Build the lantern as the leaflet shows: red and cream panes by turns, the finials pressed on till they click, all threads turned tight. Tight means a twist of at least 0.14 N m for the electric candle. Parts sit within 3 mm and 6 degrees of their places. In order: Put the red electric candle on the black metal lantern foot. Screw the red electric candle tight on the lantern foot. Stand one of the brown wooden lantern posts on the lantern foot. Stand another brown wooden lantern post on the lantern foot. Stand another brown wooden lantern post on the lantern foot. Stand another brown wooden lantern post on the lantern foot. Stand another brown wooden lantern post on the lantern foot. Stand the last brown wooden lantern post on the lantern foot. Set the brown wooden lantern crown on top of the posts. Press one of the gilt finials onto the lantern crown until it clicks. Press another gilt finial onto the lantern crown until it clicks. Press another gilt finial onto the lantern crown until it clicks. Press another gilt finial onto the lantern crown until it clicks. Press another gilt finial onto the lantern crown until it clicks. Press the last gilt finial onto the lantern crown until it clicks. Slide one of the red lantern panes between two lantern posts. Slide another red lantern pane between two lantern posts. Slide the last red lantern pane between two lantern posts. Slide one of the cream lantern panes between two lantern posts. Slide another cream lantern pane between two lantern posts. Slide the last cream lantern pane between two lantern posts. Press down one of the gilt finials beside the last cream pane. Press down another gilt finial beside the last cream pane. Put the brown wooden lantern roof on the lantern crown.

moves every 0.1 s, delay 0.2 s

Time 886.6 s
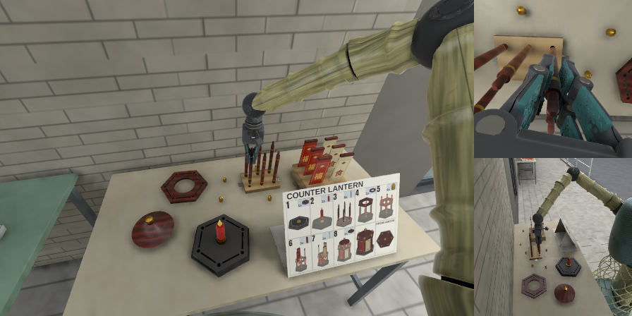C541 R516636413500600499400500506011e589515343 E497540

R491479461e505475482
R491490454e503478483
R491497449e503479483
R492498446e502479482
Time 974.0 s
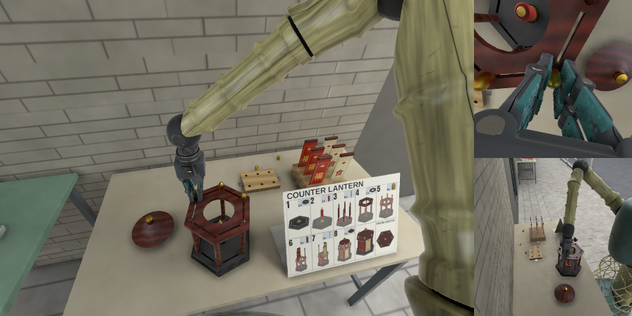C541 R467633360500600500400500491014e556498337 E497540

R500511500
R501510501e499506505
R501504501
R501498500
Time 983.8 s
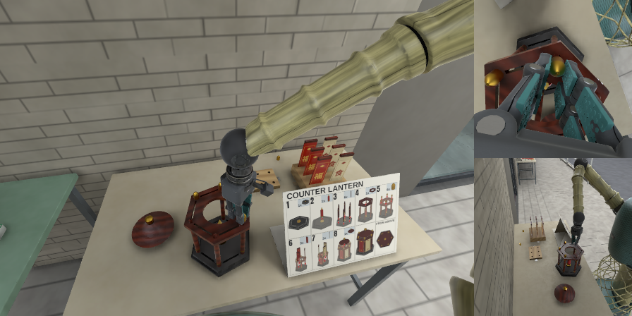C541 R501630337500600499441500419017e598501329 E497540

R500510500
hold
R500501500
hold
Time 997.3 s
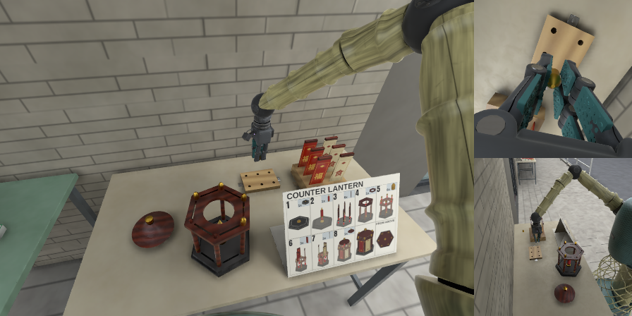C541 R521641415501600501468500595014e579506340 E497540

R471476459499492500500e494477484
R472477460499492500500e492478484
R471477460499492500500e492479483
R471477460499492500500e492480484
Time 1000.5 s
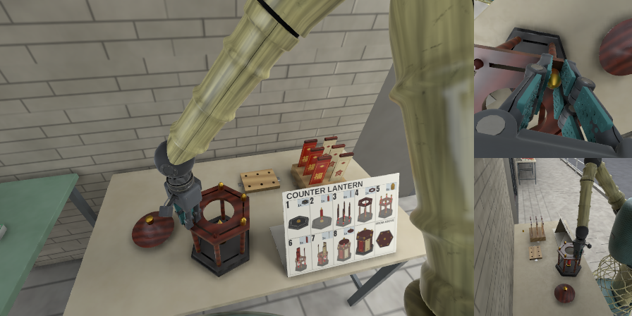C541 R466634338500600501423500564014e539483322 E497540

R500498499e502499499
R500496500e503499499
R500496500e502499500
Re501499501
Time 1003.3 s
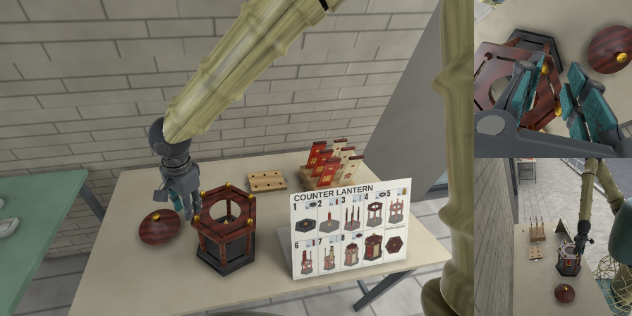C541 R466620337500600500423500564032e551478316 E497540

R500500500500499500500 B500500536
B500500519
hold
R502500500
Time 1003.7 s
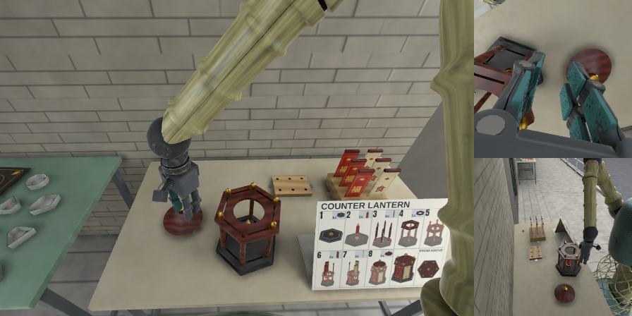C541 R466620337500600500422500563032e549478317 E497540

hold
hold
hold
E495499
E478495
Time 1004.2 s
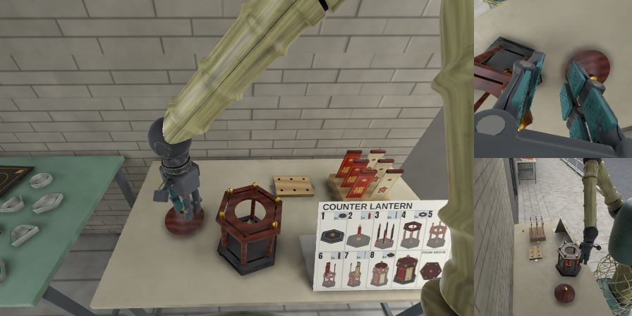C541 R466620337500600500422500563032e549478317 E497540

E459490
E451488
E462491
hold
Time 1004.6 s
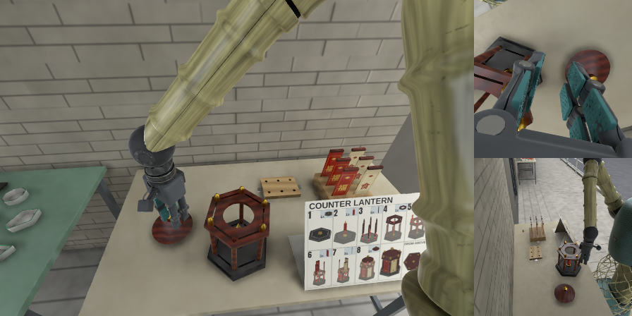C539 R451621332500600500415500552032e536479322 E489538

hold
hold
hold
hold
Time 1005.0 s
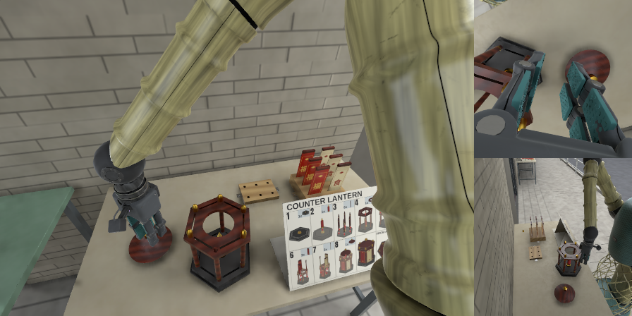C538 R444621328500600500411500546032e529479325 E485537

hold
R512501511500499500500
R526501523500497500506
R535502531500496500500e537506515
R538502535500496500500e542509517
R539502538500496500500e544510514
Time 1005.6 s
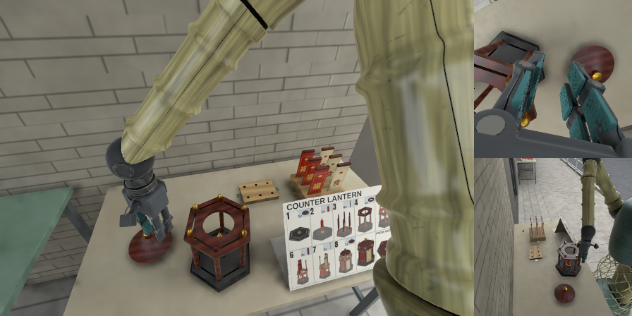C538 R453622336500600500409500542038e539480329 E485537

R538502538500496499500e542510512
R539502538501496499500e541511511
R539502538501496500500e541512509
R538502539501496500500e540513507
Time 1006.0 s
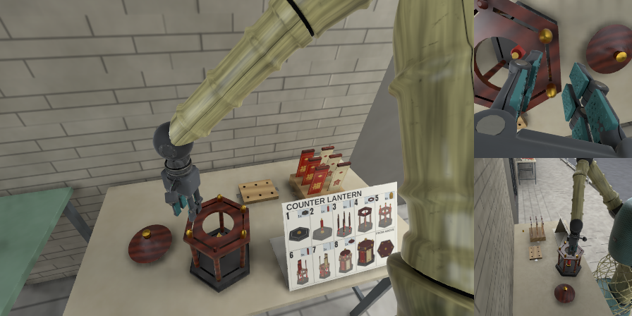C538 R471623353500600499407500537038e559486335 E485537

R538502539501497499500e537514506
R537502540500496499500e536515506
R537502540500496499500e535515505
R537502540501496499500e533516504
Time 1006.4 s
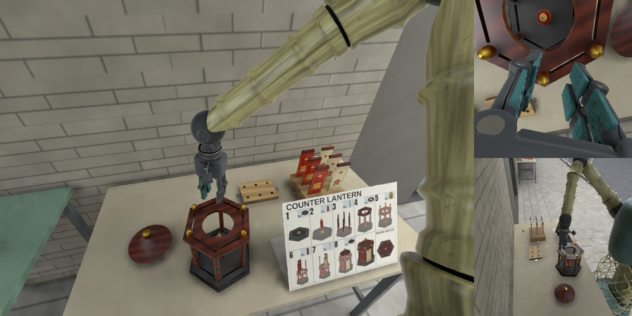C538 R488624370499600499405500531038e578492338 E485537

R537502540501496499500e532516503
R537502539501496499500e529516502
R537502540501496500500e528516502
R537503539500496500500e525517502
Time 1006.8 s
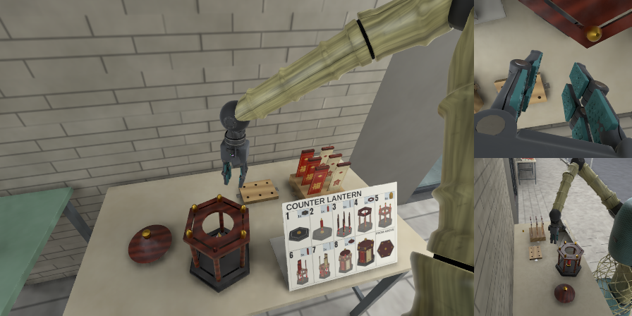C538 R505625387500600499403500525038e593500339 E485537

R537503540501496499500e523517502
R538502539501496499500e521517502
R538502538501496499500e520517502
R538502538501496499500e518517502
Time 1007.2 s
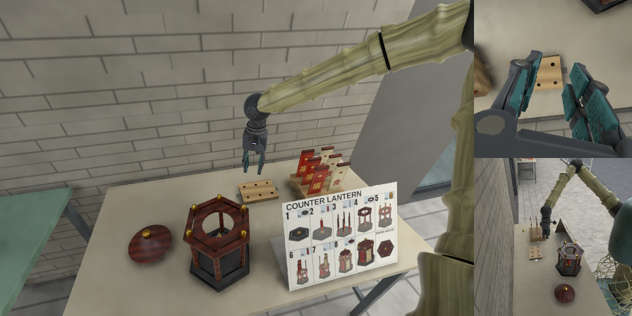C538 R520627402500600499402500519038e604508340 E485537

R538502538501496500500e516517502
R538502538500496500500e514517503
R539502537500496499500e512517504
R539502536501496499500e511516503
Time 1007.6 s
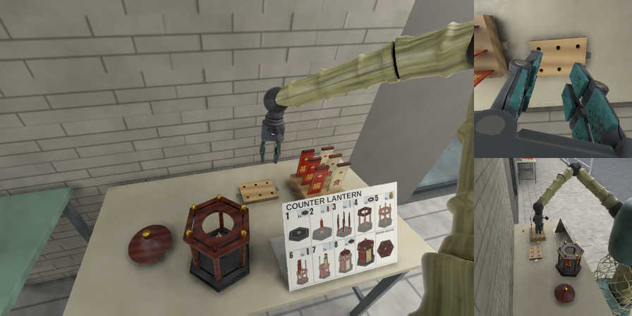C538 R538628419499600499401500513038e612517341 E485537

R539503535501496500500e511517503
R540502535501496500500e509517504
R542502535501496499500e507517505
R542502534501496499500e505517506
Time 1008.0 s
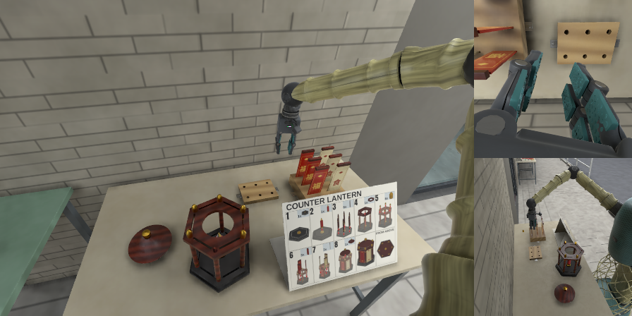C538 R556629435499600498400499507038e617525343 E485537

R542503532501497499500e504516506
R541503530501497500500e502516507
R539505528501496500500e501517507
R535514524501496499500e500520509
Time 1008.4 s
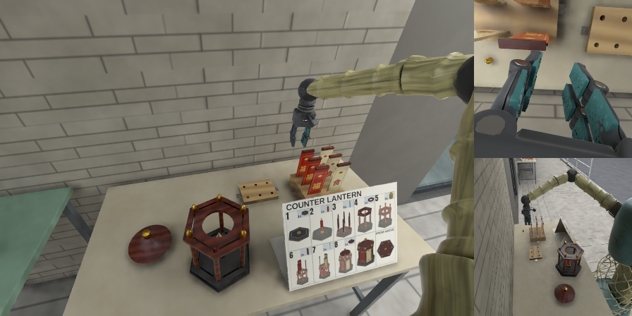C538 R578631451499600498400499500038e619533346 E485537

R533524522501496499500e498523511
R532533521501496499500e497527512
R532537520501496499500
R532538518501496500500
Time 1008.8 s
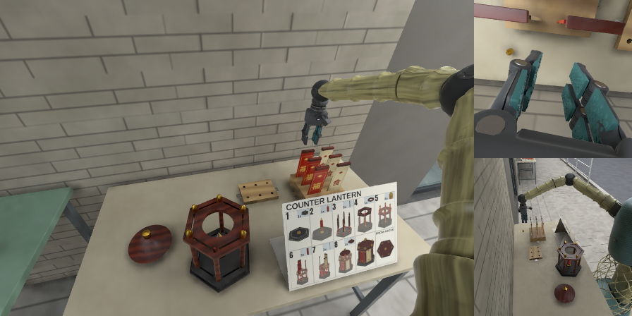C538 R594641461500600498400499494038e618543351 E485537

R532538517501496500500
R532537517501497499500
R529538516501497499500
R519540511501496500500e492537511
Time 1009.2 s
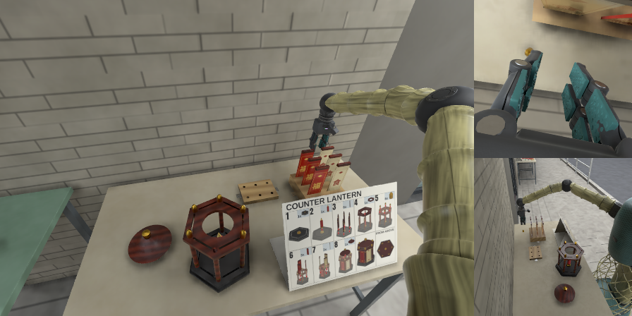C538 R607656467499600498401499489038e615558357 E485537

R511541505501497500500e494533508
R504535502501498499500e493523505
R499525501e495516503
R497512500
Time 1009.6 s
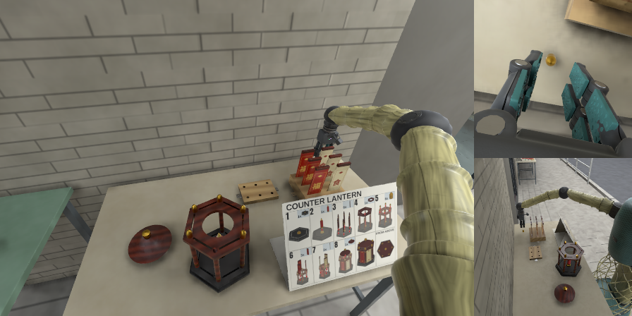C538 R616675471499600498401499484038e611572361 E485537

hold
R498500499
R498500500
R498501500
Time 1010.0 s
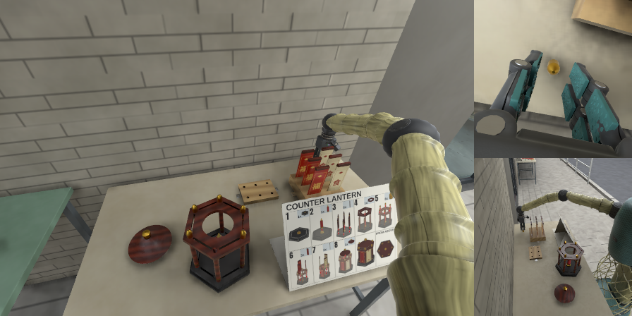C538 R615679472500600499401500483038e610575361 E485537

R498509500
R499518499
R499521499
R501518499
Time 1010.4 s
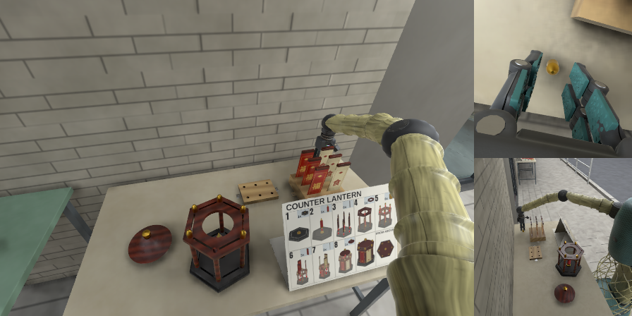C538 R615683472500600499401500483038e609578362 E485537

R501510499
hold
hold
R499499499500500500462
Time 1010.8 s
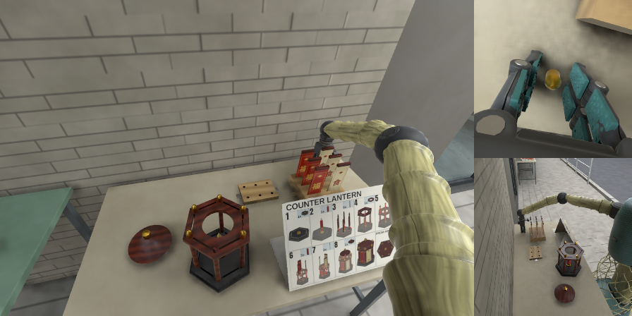C538 R615688471500600499401500483038e608581362 E485537

hold
hold
R499499500
hold
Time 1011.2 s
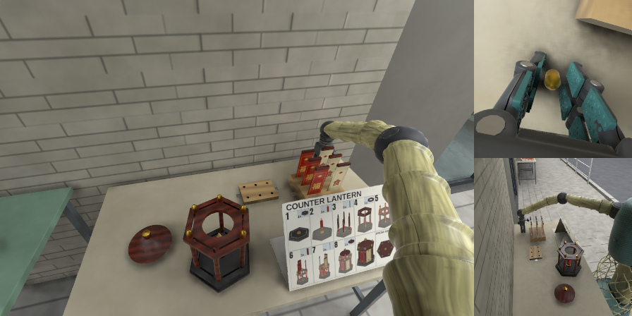C538 R615688471500600499401500483014e608581362 E485537

hold
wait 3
R498498499
hold
R499498499
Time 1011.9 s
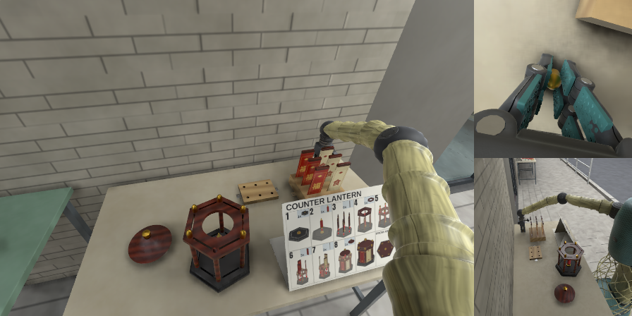C538 R615688471500600499401500483013e608581363 E485537

hold
hold
R499482499
R499464499
